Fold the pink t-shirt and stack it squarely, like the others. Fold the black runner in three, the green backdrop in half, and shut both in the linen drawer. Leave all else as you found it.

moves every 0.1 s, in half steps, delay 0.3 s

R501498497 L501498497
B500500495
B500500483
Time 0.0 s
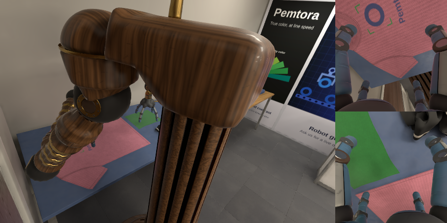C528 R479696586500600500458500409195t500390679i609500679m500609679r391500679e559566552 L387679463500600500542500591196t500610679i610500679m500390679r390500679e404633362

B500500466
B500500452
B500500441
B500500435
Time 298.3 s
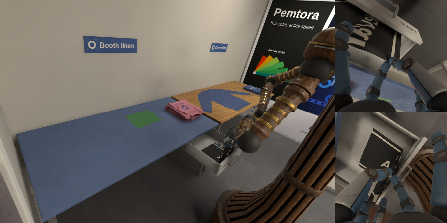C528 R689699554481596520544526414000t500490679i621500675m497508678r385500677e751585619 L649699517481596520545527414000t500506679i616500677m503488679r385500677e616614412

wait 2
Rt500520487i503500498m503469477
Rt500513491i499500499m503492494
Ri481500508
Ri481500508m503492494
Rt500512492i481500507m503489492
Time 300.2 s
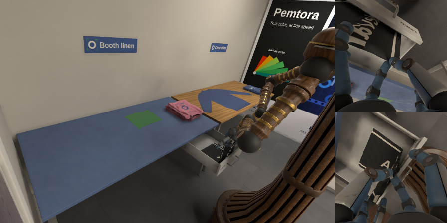C528 R689699554481596520544526414000t500493677i569500687m497511677r385500677e751585619 L649699517481596520544527414000t500506679i616500677m503488679r385500677e616614412

Ri494500498 Lm497512492r520500504
Ri494500498 Lm497513492r520500503
Ri494500498 Lr520500502
Ri494500497 Lm497514491r519500501
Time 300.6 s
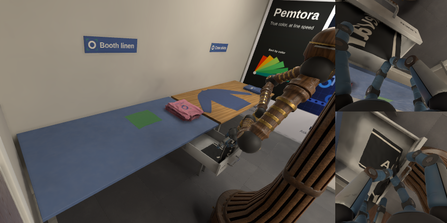C528 R689699554481596520544526414000t500493677i562500684m497511677r385500677e751585619 L649699517481596520544527414000t500508678i616500677m503489678r405500683e616614412

Ri494500497 Lr515500500
Ri495500497 Lr511500499
Ri497500498 Lr508500498
Ri498500499 Lr507500498
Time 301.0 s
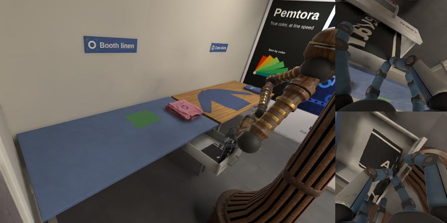C528 R689699554481596520544526414000t500492677i554500681m497511677r385500677e751585619 L649699517481596520544527414000t500508677i616500677m503489677r429500686e616614412

Lr506500498
Lr506500498
Lr506500497
Lr506500497
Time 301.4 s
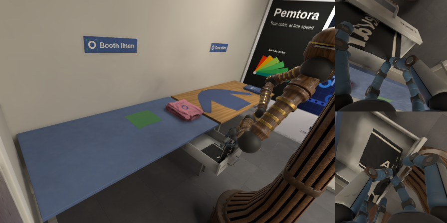C528 R689699554481596520544526414000t500492677i550500679m497511677r385500677e751585619 L649699517481596520545527414000t500508677i616500677m503489677r441500684e616614412

Lr505500497
Lr504500498
hold
hold
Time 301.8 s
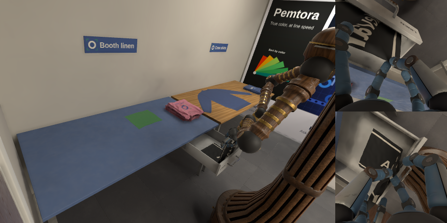C528 R689699554481596520544526414000t500492677i550500679m497511677r385500677e751585619 L649699517481596520545527414000t500508677i616500677m503489677r447500680e616614412

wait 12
R502504499 L502504499
R502508499 L501508502
R501514502 L501514504503500501500
R498518505503500501500 L499518504
R496520506503500503500 L496520506503500501500
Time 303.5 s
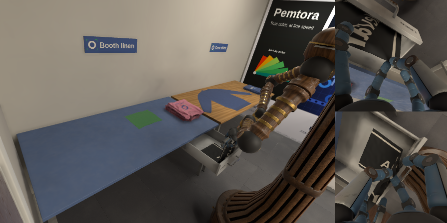C528 R689700554481596520544526414000t500492677i550500679m497511677r385500677e751585619 L649700517481596520545526414000t500508677i616500677m503489677r450500679e616614412

R494520506503500503500 L494520508503500503500
R491520512503500503500 L491520510504500505500
R490518514503500503500 L490518512
R488518515504500505500 L488518515503500503500
